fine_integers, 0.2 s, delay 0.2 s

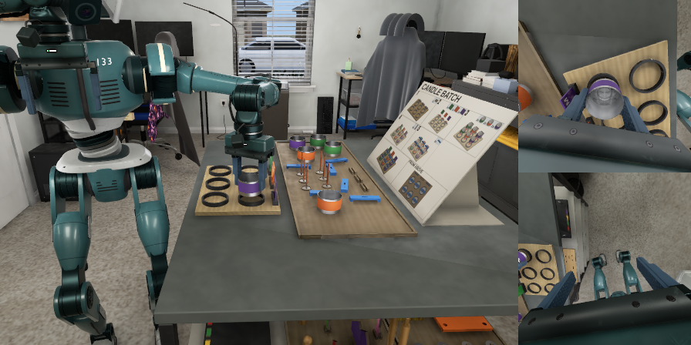R 416 1 275, 0 0 -100, 0 -100 0, 110. L 438 380 65, 0 1 -100, -72 -69 -1, 57. Base. Camera 1223 153 430, -88 28 -38, 30 95 0
41632,108,27515,-31404,9,-1,11000,43807,38007,6467,-28825,12277,83,5660,0,0,0

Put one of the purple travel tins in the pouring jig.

41636,107,27510,-31409,15,2,11000,43836,38280,5655,-28902,12310,120,4713,12,-4,0
